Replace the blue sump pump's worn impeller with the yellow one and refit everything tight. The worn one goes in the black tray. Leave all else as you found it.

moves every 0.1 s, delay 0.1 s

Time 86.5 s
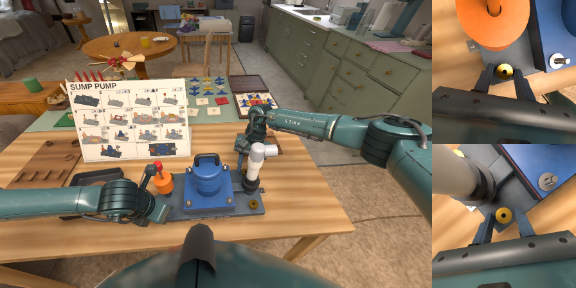C544 R526630345487594468408500539041e582557309 L460630310514594532592500461040e382560274

R500500500500500500480 L500500500500500500480
hold
hold
hold
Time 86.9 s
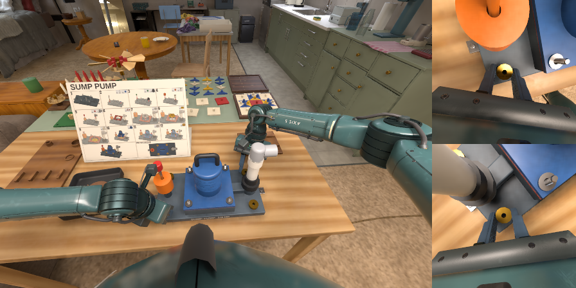C544 R526630345487594468408500539028e582557309 L460630310514594532592500461027e382560275

hold
R500500500500500500491
L500500500500500500492
hold
R500500500500501500500
R500497500500502500500 L500497500500502500500
R499492500500504500500 L501492500500503500500
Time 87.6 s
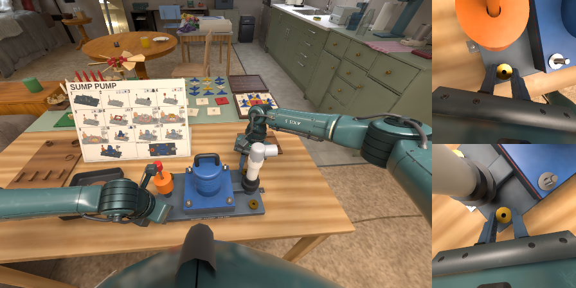C544 R527630345487594469408501540027e582557309 L460629310514594531592500460027e382560274

R494483504500505501500 L506482498500504500500
R488476507500506501500 L513473496500504500500
R482471506500506500500 L520468498500504500500
R477470503500505500500e488483508 L524468501500504500500
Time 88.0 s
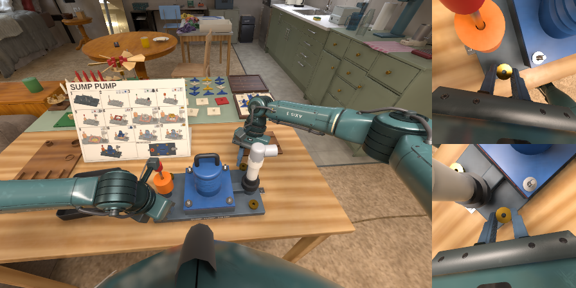C544 R523622347484594470412500547027e583554310 L464621309516594531589500455027e382557276

R473474498500505500500e489485506 L527474504500504500500
R472481493500504500500 L528482505500504500500
R476493490500503500500 L524496505500504500500
R481503490500503500500 L518505505
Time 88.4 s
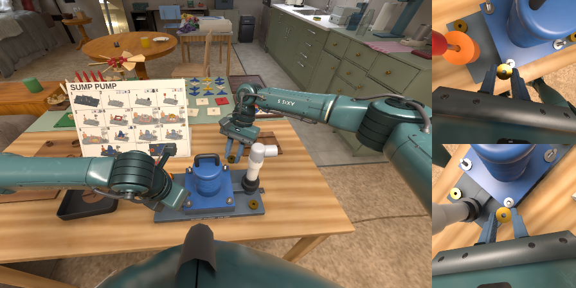C544 R511612345482594471415500553027e578549313 L475611311517594530587500450027e390554286

R490506494 L510507503500501500500
hold
R500500499
hold
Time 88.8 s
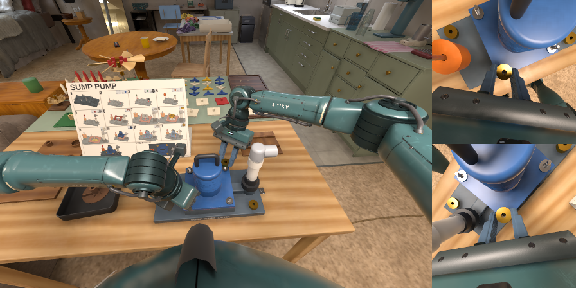C544 R508614343481594472416500555027e576550313 L479613312518594529586500448027e395556290

hold
R500500501
R499501501 L499501500
R499504500 L499504500
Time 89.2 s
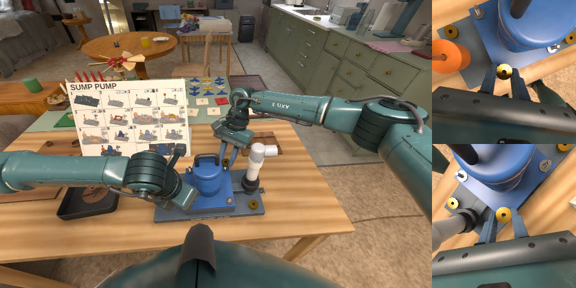C544 R508614343481594472416500555027e576550313 L479613312518594529586500448027e395556289

R500506500 L500507500
R500508500 L500509500
R500512500 L500510500
R500513500
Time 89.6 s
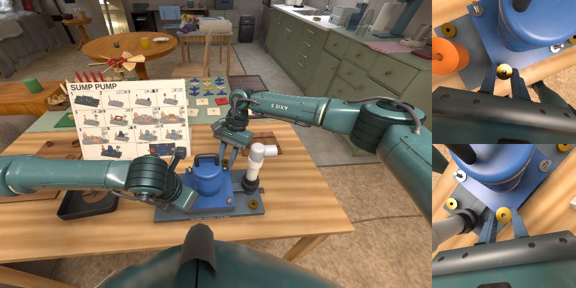C544 R507615344481594472416499555027e575550314 L479616312518594530586500448027e394557289

L499503500
hold
hold
R501509500
R501505500
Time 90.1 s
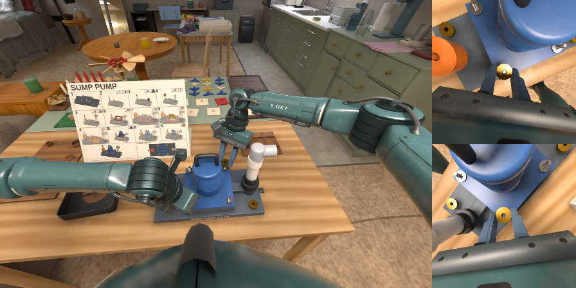C544 R507615344481594471416500555027e575551314 L479617313518594530586500448027e394558289

R501501500
R501498500
R501497500
hold
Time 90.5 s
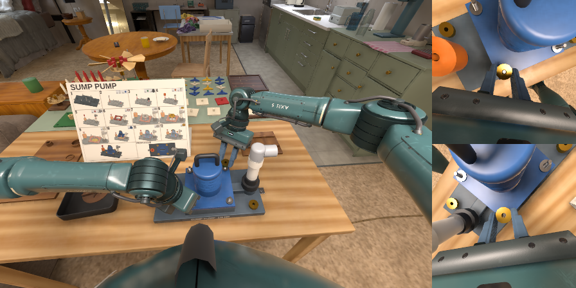C544 R508614343481594472416500555027e576550313 L479617312518594530586500448027e395558289

hold
hold
R499500500
R499501500
R499504500
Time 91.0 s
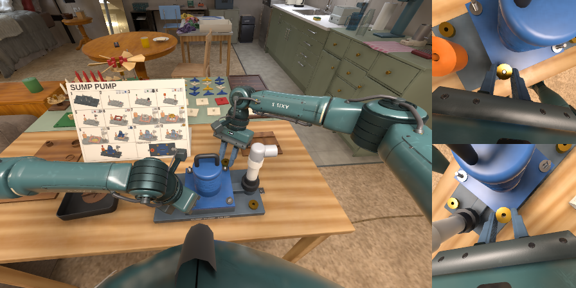C544 R508614343481594472416500555027e576550313 L479617312518594530586500448027e395558289

R499506500
R500508500
R500510500
R499507500
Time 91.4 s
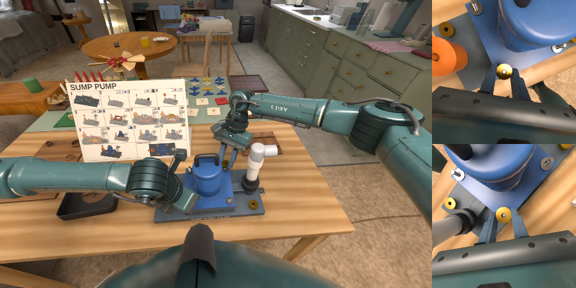C544 R508617343481594472416500555027e575551313 L479617312518594530586500448027e394558289

hold
hold
R500500500
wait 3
R500500500500500500513 L499500500500500500513
hold
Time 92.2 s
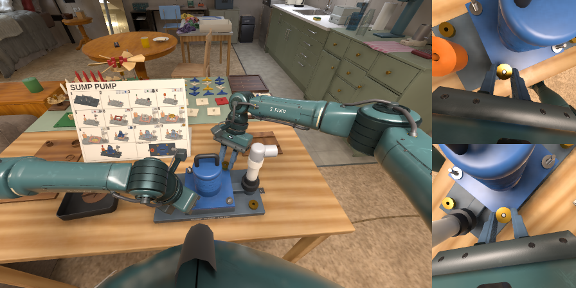C544 R508618343481594472416500555027e575552313 L479617312518594530586500448027e394558289

hold
R500500500
R500500502 L500500497500501500500
R500501508 L501500491500503500500
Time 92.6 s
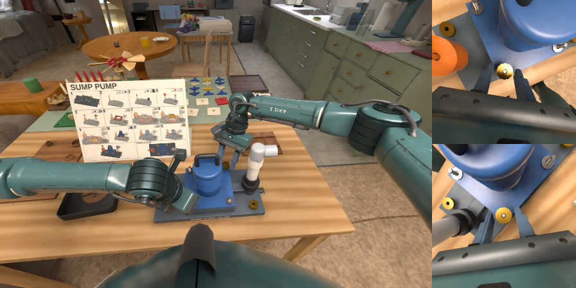C544 R508618343481594472416500555040e575552313 L479617312518594530586500448040e394558289

R498501508 L503500492500503500500
R493501497 L506500503
R489500488 L511500512499501500500
R485500486 L516500513
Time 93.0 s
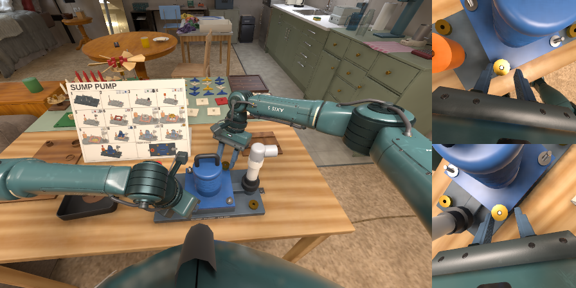C544 R507618345482594471416500555040e573552313 L480617310518594529584500446040e395558289

R481500491 L519500508
R480500500 L520500498
R480499510 L519500488
R489500519 L511501480
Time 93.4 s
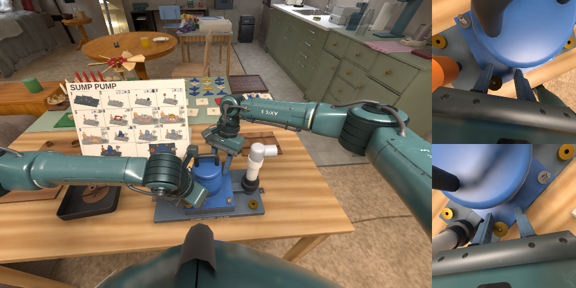C544 R500618340482594470416501555041e570552314 L486617315518594530584501445040e401559293

R499501522 L502502478
R509501523 L493503475498499501500
R516501520501500499500 L484503479
R518501514 L483502486
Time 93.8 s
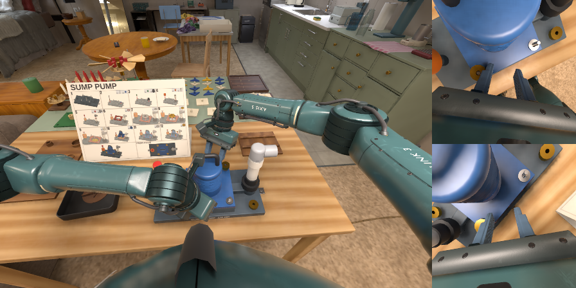C544 R498618348481594471417500555039e563553315 L489617307520594529583500444039e403560294

R521501508 L481502493
R523501500 L479502502
R520501489 L482502511
R511501482 L491501515
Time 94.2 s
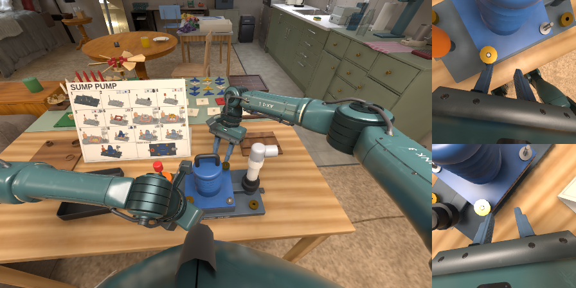C544 R505618352480594473417499556040e567552314 L482617303519594529583500445040e396560289

R501501480499500500500 L499500519
R492501480 L507498522
R486501482 L514498519
R485501485 L516499515
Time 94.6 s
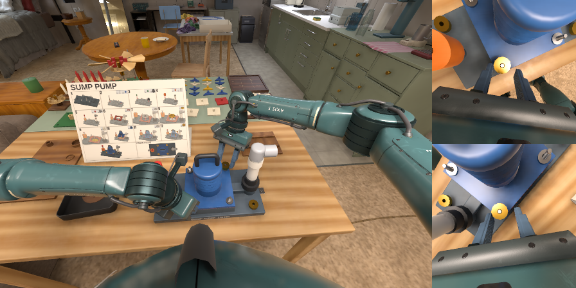C544 R507618345481594472417500555040e574552313 L479618310518594528584500446040e395558289

R481500491 L519500508
R480500500 L521500498
R480499511 L520500488
R489500520 L511501480
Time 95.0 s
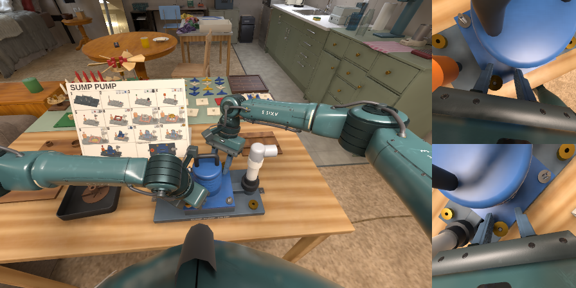C544 R500619340481594470417501555041e570553314 L486618315518594530584501446040e401559294

R499501522502501500500 L502501477
R509501523 L493502474
R516501520 L484502478
R518501514 L483502486
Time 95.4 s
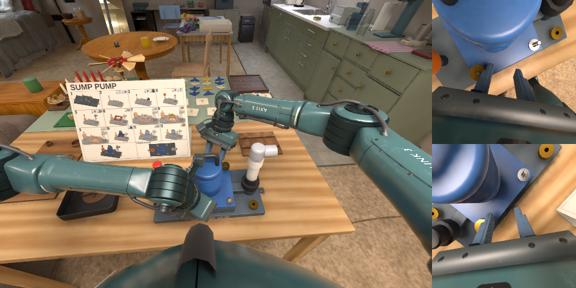C544 R498619348480594472418499557039e564553315 L489617307520594529583500444039e403560294

R521501508 L481502493
R524501500 L479502502
R521501489 L482502511
R511501482 L490501516
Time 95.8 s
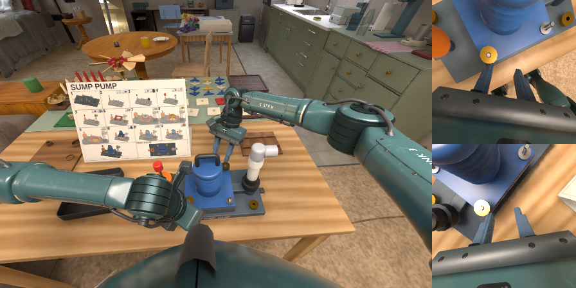C544 R505619352480594473418499557040e568553314 L482618303520594528583499445039e396559289

R502501481 L496500520
R498501481 L501498522
R498500485 L502498516
R500500492 L500500507
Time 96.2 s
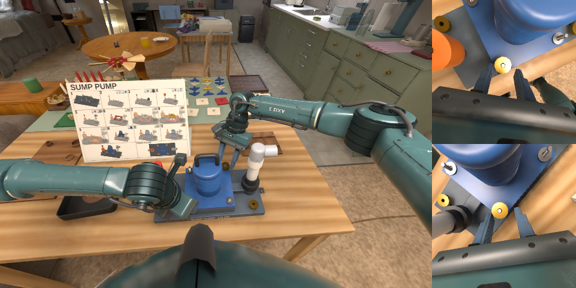C544 R508619345481594473417499556040e575553313 L479618310519594528584500445040e394558289

L500500502
hold
hold
hold
hold
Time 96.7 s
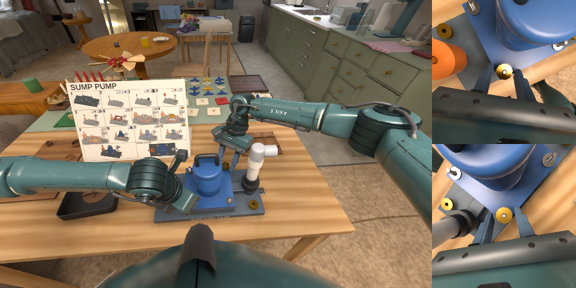C544 R508619343481594472417500556040e576553313 L479618312519594529584500445040e394557289

L500501499
hold
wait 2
R494500498 L506500502
R488500496 L512500505
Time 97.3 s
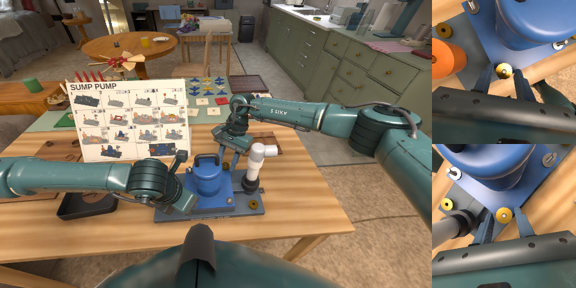C544 R508619343481594472417500556040e576553313 L479618312519594529584500445040e394557289

R485501494 L515500506
R483501495 L517499505
R480500501 L520499497
R481500511 L520499488
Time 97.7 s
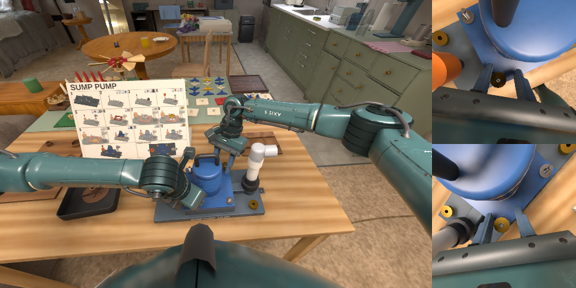C544 R503619341482594471417501556041e572553313 L483618315517594529584501446041e399558293

R490500518 L511501480
R499500521 L502502478
R508501522501500500500 L493502476
R515501520 L485503480
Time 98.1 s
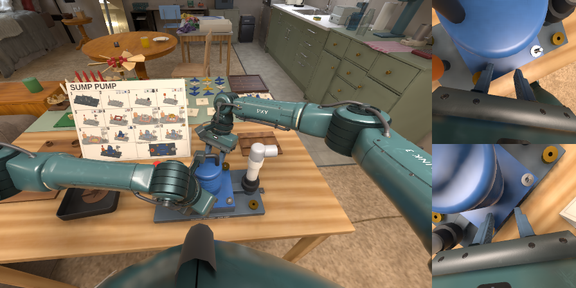C544 R496619345480594471417499556039e564553314 L490618310521593530583500444039e404560295

R517501514 L484502486
R521501510 L481503491
R524501503 L479503499
R526501494 L481502508
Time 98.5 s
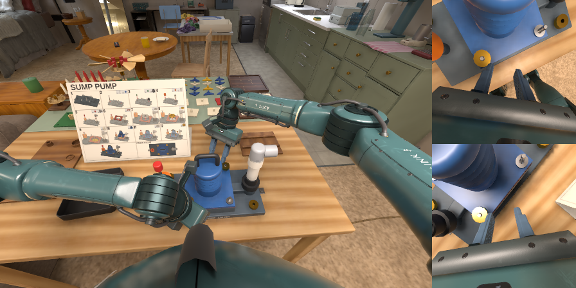C544 R502619352479594473418498557039e565553315 L485618302520594529583499444039e399560291

R514501483 L490500515
R501500480500500499500 L498500520
R490501478 L507499526
R485501476 L514498525
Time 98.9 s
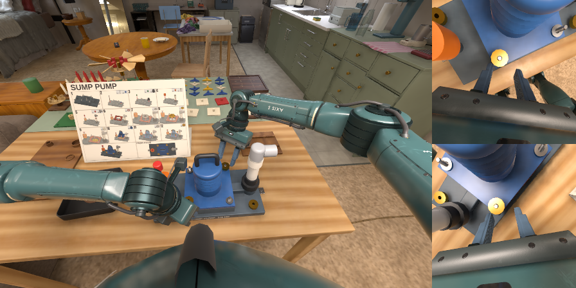C544 R509619348481595473418500557040e573553313 L478619307518595528584500446040e394558289

R495501482 L504499516
R509500491 L491500508
R514500503 L486500498
R510500510 L490500490
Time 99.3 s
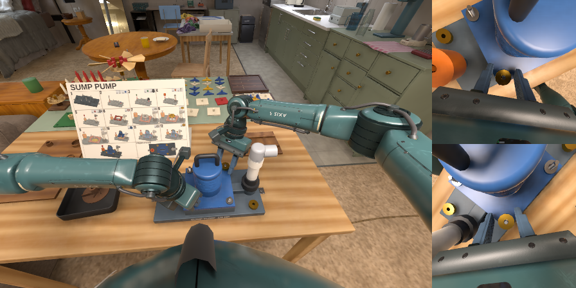C544 R507619341481594472417500557040e577553312 L479619315519594528584500445040e395557290

R505500509 L497501492
R497500504 L504500497
R495500501 L506500499
L503500500
